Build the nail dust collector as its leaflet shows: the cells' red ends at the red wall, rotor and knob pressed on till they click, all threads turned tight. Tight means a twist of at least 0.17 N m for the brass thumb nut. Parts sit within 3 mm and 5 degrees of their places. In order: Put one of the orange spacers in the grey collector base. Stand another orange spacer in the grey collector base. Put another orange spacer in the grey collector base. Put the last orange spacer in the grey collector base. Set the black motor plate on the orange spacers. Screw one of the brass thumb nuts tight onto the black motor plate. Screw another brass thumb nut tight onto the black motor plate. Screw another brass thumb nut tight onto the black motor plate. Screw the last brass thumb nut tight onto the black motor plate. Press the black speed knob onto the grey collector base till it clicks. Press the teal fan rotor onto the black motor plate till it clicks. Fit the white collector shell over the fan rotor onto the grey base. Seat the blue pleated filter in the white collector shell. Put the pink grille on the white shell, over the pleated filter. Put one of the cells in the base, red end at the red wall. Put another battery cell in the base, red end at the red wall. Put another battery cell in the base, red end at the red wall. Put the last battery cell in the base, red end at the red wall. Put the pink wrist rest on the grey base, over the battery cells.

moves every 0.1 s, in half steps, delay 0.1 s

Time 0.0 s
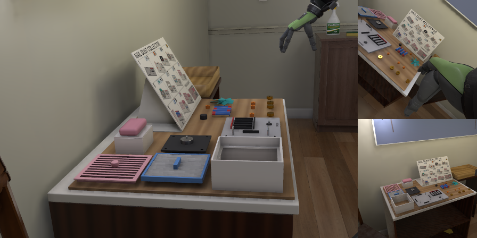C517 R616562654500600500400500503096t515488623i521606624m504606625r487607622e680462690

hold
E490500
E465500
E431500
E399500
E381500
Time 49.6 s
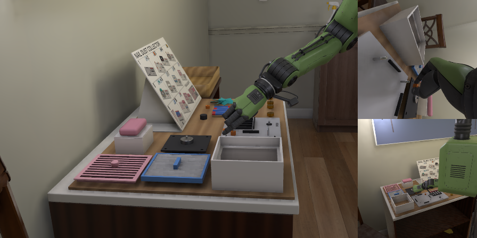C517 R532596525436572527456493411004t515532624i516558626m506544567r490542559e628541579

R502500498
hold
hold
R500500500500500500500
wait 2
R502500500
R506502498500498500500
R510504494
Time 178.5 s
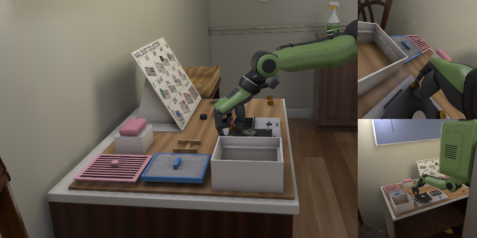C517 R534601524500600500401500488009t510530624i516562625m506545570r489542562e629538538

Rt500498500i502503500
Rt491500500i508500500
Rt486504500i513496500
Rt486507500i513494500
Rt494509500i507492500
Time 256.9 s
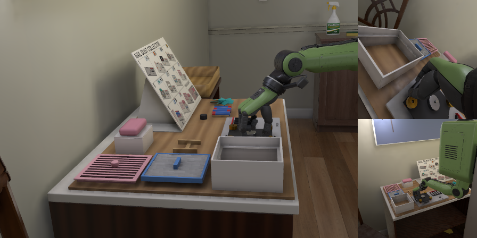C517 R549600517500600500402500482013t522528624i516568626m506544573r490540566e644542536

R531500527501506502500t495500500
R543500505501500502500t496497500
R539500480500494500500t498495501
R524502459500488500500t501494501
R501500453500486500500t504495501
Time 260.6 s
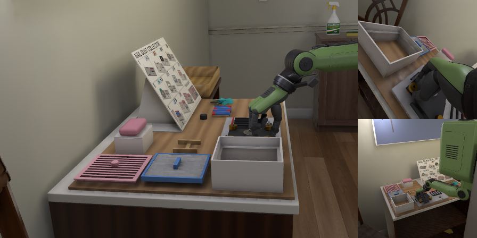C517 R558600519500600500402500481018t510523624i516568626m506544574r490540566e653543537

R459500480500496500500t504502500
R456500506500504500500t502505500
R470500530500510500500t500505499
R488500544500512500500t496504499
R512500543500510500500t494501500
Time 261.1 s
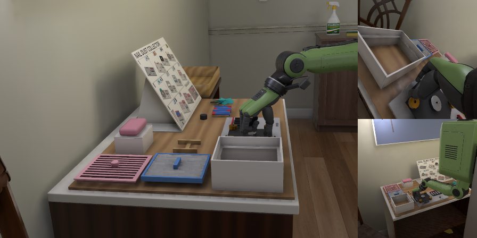C517 R550600516500600500402500481015t522526625i516568626m506544574r490540566e645542535

R535502530500506500500t493498500
R544502507500500500500t496496501
R544502480500494500500t497493501
R527502460500488500500t500492501
R505502451500486500500t505494501
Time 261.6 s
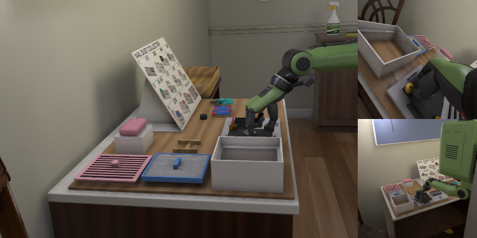C517 R556600521499600500401499484011t509530624i516568626m506544574r490540566e652543539

R478500460500490500500t507499501
R460498478t507503500
R455498504500504500500t505507500
R463500529500510500500t501510499
R486500543500512500500t497510499
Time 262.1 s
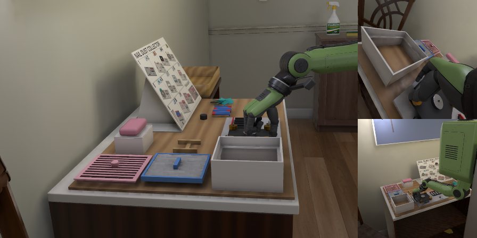C517 R552600514500600500402500478022t520519625i516568626m506544574r490540566e646542534

R511500546500512500500t493505499
R534500528t494501500
R546502506500500500500t495497500
R539502480500492500500t498495501
R526502458500488500500t501493501
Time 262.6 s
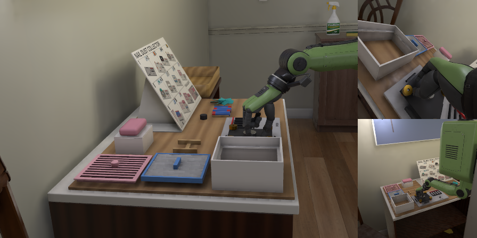C517 R553600522500600500401500486008t514533623i516568626m506544574r490540566e650543539

R503500452500488500500t505493501
R477500458500490500500t509498501
R458498478500496500500t508503500
R453498503500504500500t505507500
R465498529500510500500t501508499
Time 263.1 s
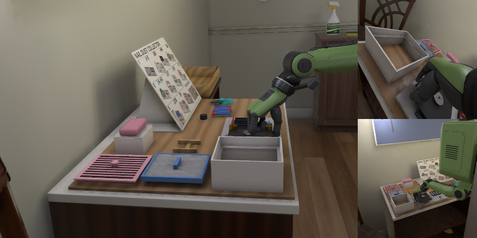C517 R554601513500600500403500477021t517520625i516568626m506544574r490540566e648542534

R486498545500512500500t497505499
R511500544501510502500t494502499
R534502528500506500500t494499500
R543502505500500500500t496496501
R541502480500494500500t498494502
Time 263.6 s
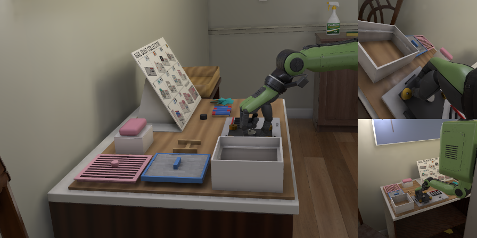C517 R552600522500600500401500486009t515532623i516568626m506544574r490540566e648543539

R527500473500492500500t501494501
R513500482
Rt506498501
Rt505500500
hold
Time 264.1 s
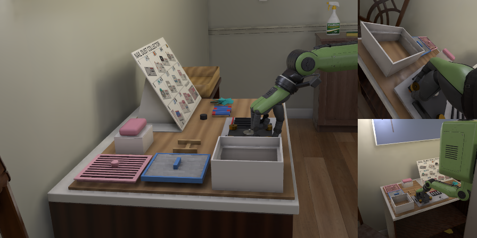C517 R558600519500600500402500482017t513524625i516568626m506544574r490540566e653543537

Rt502502500
hold
Rt500503500
hold
R503500501t500499499i500502499
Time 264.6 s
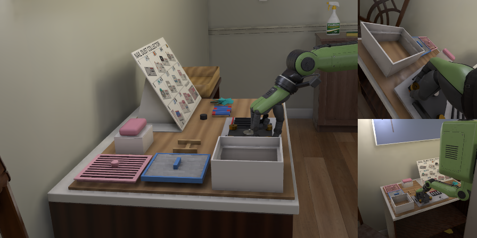C517 R558600519500600500402500482017t516524625i516568626m506544574r490540566e653543537

R507500501t499499499
R507500501
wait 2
Ri499501500
Rt499504500i499497500
hold
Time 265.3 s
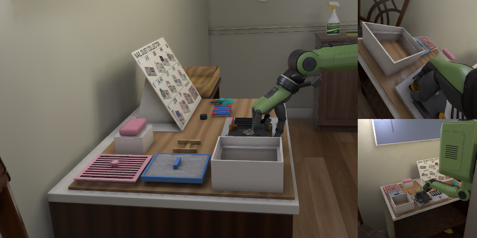C517 R559600519500600500402500482019t516523624i515570625m506544574r490540566e654543537

Rt500504500
Rt500503500i500496500
Rt500503500
Rt500503500i500496500
Rt500499500i500501500
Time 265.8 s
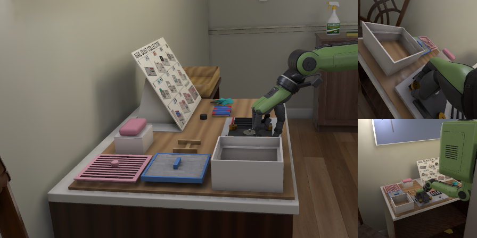C517 R559600519500600500402500482011t515528624i515565625m506544574r490540566e654543537

Rt500506499i501494499m500500499r500500499
Rt501512497i502488497m500500497r500500497
Rt502517495i503484495
Rt501516495m500500497r500500497
Rt501517495i502484495m500500497r500500497
Rm500500497
Rm500500497r500500497
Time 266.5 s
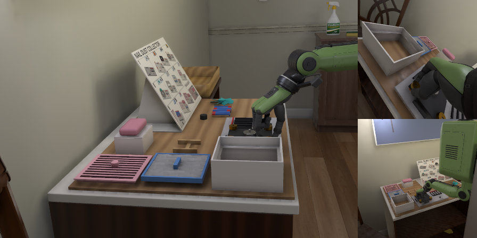C517 R559600519500600500402500482009t516530624i516564625m506544570r490541562e654543537

Rm500500497
Rm500500497r500501497
hold
Rm500500497r500501498
hold
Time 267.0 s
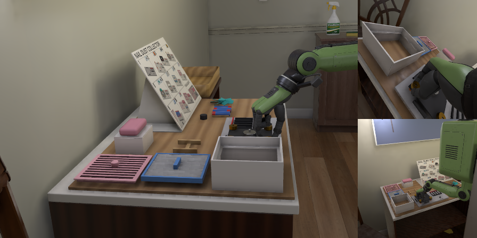C517 R559600519500600500402500482009t516530624i515563625m507544565r490541557e654543537

hold
Rm500501499r500501499
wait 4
Rt501515496i502485496m500500501r500500501
Rt500500499i500500499m500500502
Rt499495500i500505500m500500503r500499502
Rt495496500i504504500r500499502
R500500500t490500500i510500500m500500502r500499503
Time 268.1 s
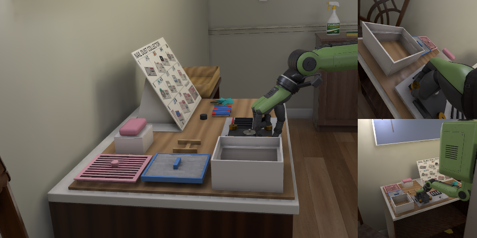C517 R559600519500600500402500482012t515528624i515566625m507545565r490542557e654543537

Rt486504500i513496500m500500502
Rt488507500i511494500
Rt496509500i504492499m500500502r500500501
Rt507513499i497487497
Rt513517498i492483495r500500501
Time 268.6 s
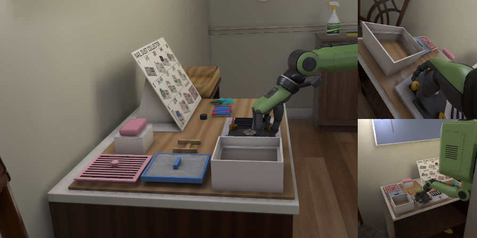C517 R559600519500600500402500482006t500532624i530561625m507545568r490541560e654543537

Rt516511499i493487496
Rt514511498r500500501
Rt514512497
Rt514513496i494487494m500500501
Rt514514495i493486493
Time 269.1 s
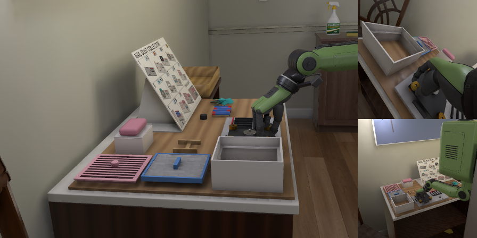C517 R559600519500600500402500482003t504534625i527559625m507545568r490541561e654543537

Rt515515494
Rt515516494i495485493
Rt515517494i497485494
Ri498484494
Rt509499500i497502500
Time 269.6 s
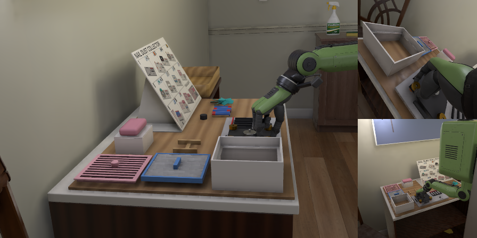C517 R559601518500600500402500481007t507531624i518561625m507545569r490541561e654543537

Rt508496500i498504500
Rt506495500i498506500
Rt500497500i501504500
Rt493500500i507501500
Rt487504500i512497500
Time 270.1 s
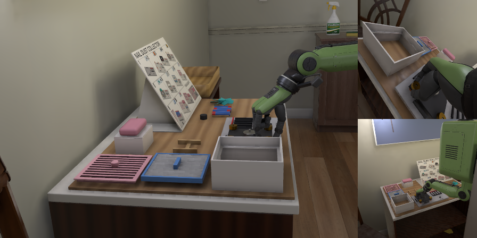C517 R559600519500600500402500482016t515526624i516568625m507545569r490541561e654543537

Rt487507500i513493500
Rt492508500i507492500
Rt502511499i499489498
Rt511515498i493485495
Rt513516497i492484494
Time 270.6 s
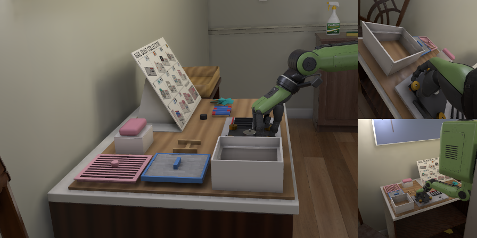C517 R559600519500600500402500482002t501535624i529559625m507545569r490541561e654543537

Rt515510499i494488496
R500500500t515511498i494488495
Rt516511497i494487494
Rt516512496
Rt517513496i494486494
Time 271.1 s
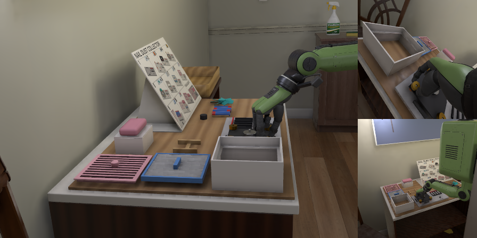C517 R559601519500600500402500481002t502535624i526558625m507545569r490541561e654543537

Rt518515495
Ri495486494
Ri496485494
Rt518517495i496485494
Rt513496501i495504500
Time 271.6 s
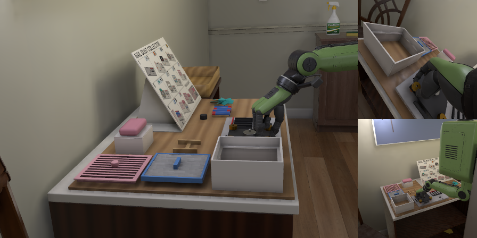C517 R559601518500600500402500481005t503533623i520561625m507545569r490541561e654543537

Rt511493501i497507500
Rt509494501i500506500
Rt498498500i505503500
Rt490502500i511499500
Rt486505500i513495500
